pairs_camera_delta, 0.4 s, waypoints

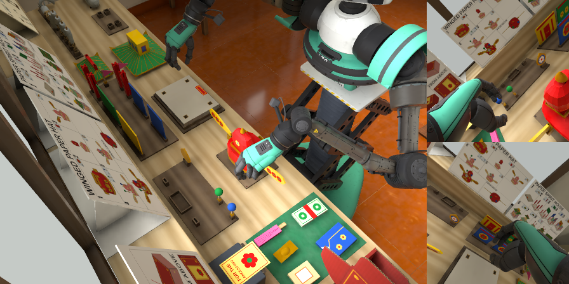R -102 -256 1217, 1 64 77, -81 45 -37, 22, tips 15 28 125, 24 65 125, 6 65 125, -10 40 66, -21 39 60. L 108 84 1075, -5 65 76, 93 -24 27, 35, tips 15 -22 124, 23 -72 125, 6 -72 125, -10 -39 64, -22 -40 58. Base. Camera 1057, -5 -62 -79

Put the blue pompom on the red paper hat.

R: position x=+0 y=+0 z=+0 grip=+1 thumb thumb_x=+0 thumb_y=+1 thumb_z=+0 index index_x=+0 index_y=+0 index_z=+0 ring ring_x=+0 ring_y=+0 ring_z=-1 little little_x=+0 little_y=+0 little_z=+0 | L: position x=-53 y=+71 z=-8 rotation rx=-0.2 ry=+4.2 rz=+10.2 grip=+1 thumb thumb_x=+0 thumb_y=+0 thumb_z=+0 index index_x=+0 index_y=-1 index_z=+0 middle middle_x=+0 middle_y=+0 middle_z=+0 ring ring_x=+0 ring_y=-1 ring_z=+2 little little_x=+1 little_y=+0 little_z=+1 | base forward=+0 left=+0 turn_left=+0.0
